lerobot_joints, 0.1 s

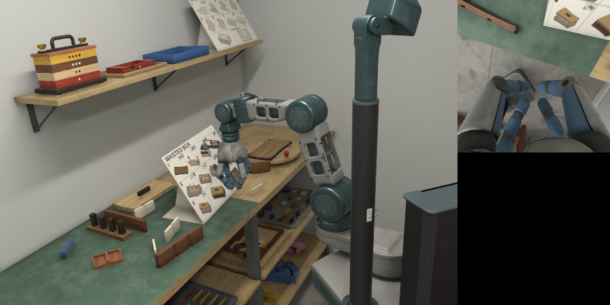R joints -32 -4 11 90 0 79 111, 504 305 199, 1 0 -100, 26 -97 0, 28, tips 0 -24 158, 23 0 158, 0 23 158, -24 0 157. Torso joints 577. Base. Camera -798 649 817, 91 -23 -35, -28 -96 -9
{"j1.pos": -31.7, "j2.pos": -4.1, "j3.pos": 11.0, "j4.pos": 90.1, "j5.pos": 0.3, "j6.pos": 78.7, "j7.pos": 110.6, "grip.pos": 18, "thumb_x.pos": 0.0, "thumb_y.pos": -23.7, "thumb_z.pos": 157.9, "index_x.pos": 23.5, "index_y.pos": 0.0, "index_z.pos": 157.8, "middle_x.pos": 0.0, "middle_y.pos": 23.4, "middle_z.pos": 157.8, "ring_x.pos": -23.7, "ring_y.pos": 0.0, "ring_z.pos": 157.3, "t1.pos": 576.5, "forward.pos": 0.0, "left.pos": 0.0, "turn_left.pos": 0.0}

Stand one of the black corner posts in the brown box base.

{"j1.pos": -31.7, "j2.pos": -4.1, "j3.pos": 11.4, "j4.pos": 89.7, "j5.pos": 0.3, "j6.pos": 78.8, "j7.pos": 110.6, "grip.pos": 17, "thumb_x.pos": 0.0, "thumb_y.pos": -23.6, "thumb_z.pos": 157.9, "index_x.pos": 23.4, "index_y.pos": 0.0, "index_z.pos": 157.9, "middle_x.pos": 0.0, "middle_y.pos": 23.3, "middle_z.pos": 157.9, "ring_x.pos": -23.4, "ring_y.pos": 0.0, "ring_z.pos": 157.9, "t1.pos": 576.5, "forward.pos": 30.6, "left.pos": 0.9, "turn_left.pos": 3.5}
